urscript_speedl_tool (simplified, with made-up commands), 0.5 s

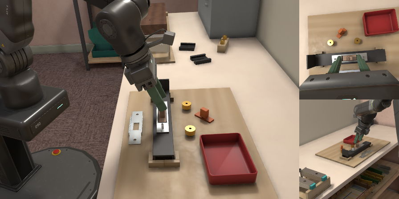R 7 387 609, 39 92 -1, -2 0 -100, 47. Camera 482, -3 53 85, 100 6 0

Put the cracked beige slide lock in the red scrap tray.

speedl(in_tool([-0.017, 0.001, 0.042, 0.00, 0.00, 0.00]), a=5)
rq_move(145)
